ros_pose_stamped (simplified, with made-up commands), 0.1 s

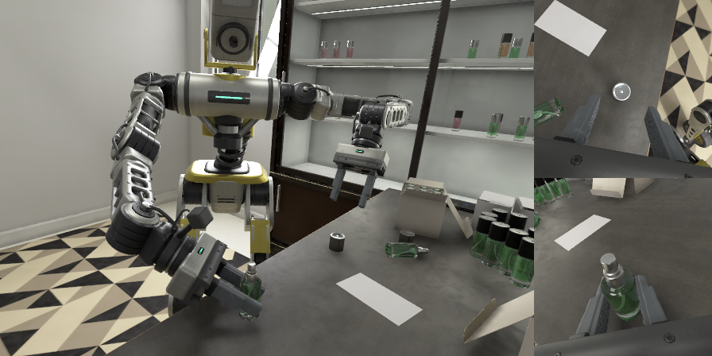R 632 49 780, 17 87 -47, 98 -20 0, 31. L 393 274 860, 38 -34 -86, -66 -75 0, 56. Camera 1047 5 1088, -96 12 -27, 11 99 6
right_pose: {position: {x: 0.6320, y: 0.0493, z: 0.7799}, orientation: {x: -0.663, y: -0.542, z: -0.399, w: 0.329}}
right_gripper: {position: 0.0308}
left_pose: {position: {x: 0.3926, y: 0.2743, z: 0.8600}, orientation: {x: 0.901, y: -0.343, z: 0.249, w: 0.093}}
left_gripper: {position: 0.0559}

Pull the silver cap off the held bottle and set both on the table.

right_pose: {position: {x: 0.6320, y: 0.0491, z: 0.7798}, orientation: {x: -0.661, y: -0.543, z: -0.401, w: 0.328}}
right_gripper: {position: 0.0648}
left_pose: {position: {x: 0.3827, y: 0.2824, z: 0.8810}, orientation: {x: 0.901, y: -0.343, z: 0.248, w: 0.094}}
